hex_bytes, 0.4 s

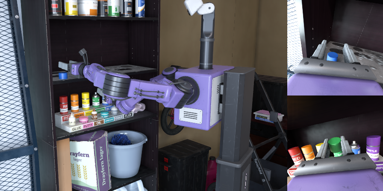R -238 376 1820, -70 -27 66, 68 0 73, 38. L -380 195 1575, -79 -12 60, 61 0 79, 55. Base. Camera 1422, 0 22 98, 100 0 0

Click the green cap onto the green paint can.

7A77FC93C800800800B266628018B3800800800568800800800
